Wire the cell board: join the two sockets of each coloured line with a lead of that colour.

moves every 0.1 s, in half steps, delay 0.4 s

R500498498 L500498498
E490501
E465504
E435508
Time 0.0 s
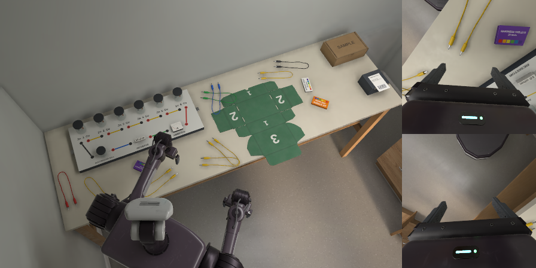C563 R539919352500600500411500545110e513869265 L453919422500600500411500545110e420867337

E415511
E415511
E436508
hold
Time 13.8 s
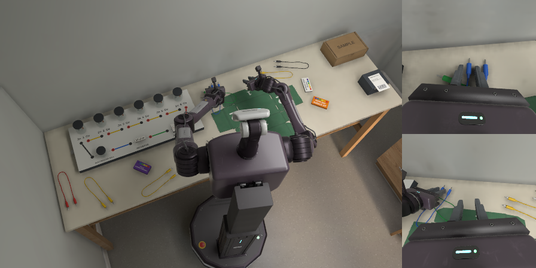C563 R563906538459564565584500554027e624880424 L516938547488564576599500515027e477860438

hold
hold
hold
hold
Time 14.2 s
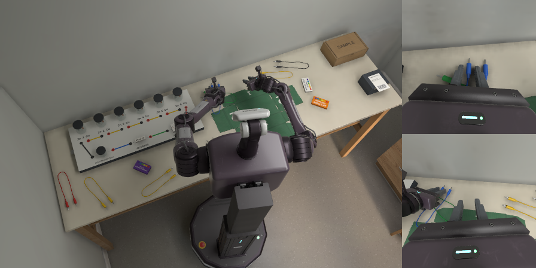C563 R563906538459564565584500554027e624880424 L516938547488564576599500515017e478860438

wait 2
L496488498
L496472498
R496498498 L498440498
R491498495500504500500 L497418494500502498500
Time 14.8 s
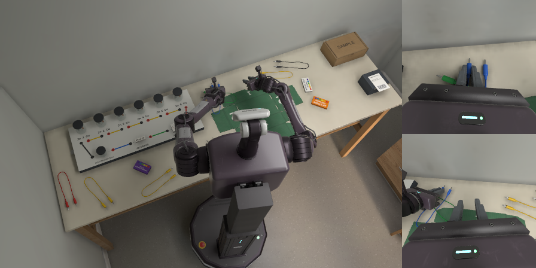C563 R563906538459564565584500554027e624880424 L516938547488564576599500515010e478860438

R465504488498514500500 L480424484500504496500
R438512483498526498503 L459448471499508494500
R408516477498536498500 L433478456497512490500
R389520471498542498500 L412502441496516485500
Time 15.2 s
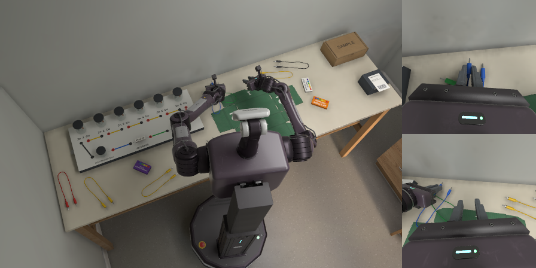C563 R562906538460564565585500553027e623880424 L516927547489564576599500514010e469857439

R383524468500544500500 L409510437496518483500
R391530469502544500500 L420508444498516486500
R422540477504536498500e426480548 L450506464499510492500
R452548484504526500500 L480504484498504496500
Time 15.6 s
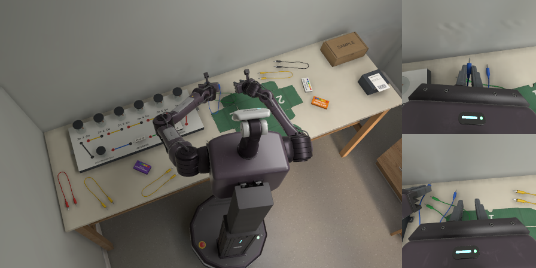C563 R544910533477566572595500530031e614883425 L502921538500566575600493506010e447854431

R481550492 L499500494
R498544498502504500500
R502532496
R500514496
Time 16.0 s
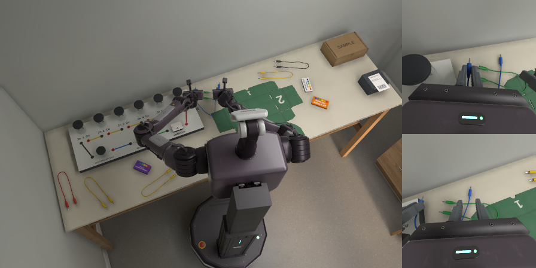C563 R524920528498565576600500503030e600879434 L490923530512567573599485498010e434852422

R498504496
hold
hold
hold
